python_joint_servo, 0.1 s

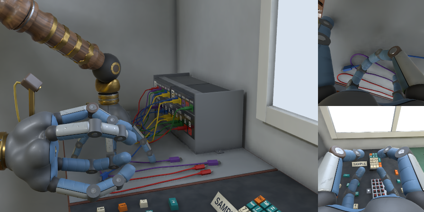R joints 80 88 -137 132 -58 -53 -98, 637 -303 1010, 96 26 -9, 12 -70 -70, 55, tips 0 -37 179, 37 0 178, 0 38 178, -38 0 179. L joints -67 94 123 118 -77 -58 -136, 534 105 817, 1 0 -100, -12 99 0, 0, tips 0 7 164, 119 0 176, 0 -8 164, -119 0 176. Torso joints 336. Base. Camera 727 -830 1209, -5 97 -23, 100 5 -3
right.servo_j([1.401, 1.538, -2.399, 2.307, -1.007, -0.920, -1.708])
right.gripper.move(0.055)
right.move_thumb(0.000, -0.037, 0.179)
right.move_index(0.037, 0.000, 0.178)
right.move_middle(0.000, 0.038, 0.178)
right.move_ring(-0.038, 0.000, 0.179)
left.servo_j([-1.175, 1.638, 2.150, 2.051, -1.343, -1.015, -2.373])
left.gripper.move(0.000)
left.move_thumb(0.000, 0.007, 0.164)
left.move_index(0.119, 0.000, 0.176)
left.move_middle(0.000, -0.008, 0.164)
left.move_ring(-0.119, 0.000, 0.176)
torso.move(0.336)
base.move(0.000, 0.000, 0.000)

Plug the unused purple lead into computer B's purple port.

right.servo_j([1.401, 1.540, -2.397, 2.309, -1.004, -0.920, -1.709])
right.move_thumb(0.000, -0.038, 0.179)
right.move_middle(0.000, 0.038, 0.179)
left.servo_j([-1.231, 1.653, 2.175, 2.096, -1.316, -0.999, -2.330])
left.move_thumb(0.000, -0.003, 0.156)
left.move_index(0.116, 0.000, 0.177)
left.move_middle(0.000, 0.006, 0.152)
left.move_ring(-0.116, 0.000, 0.177)
torso.move(0.335)
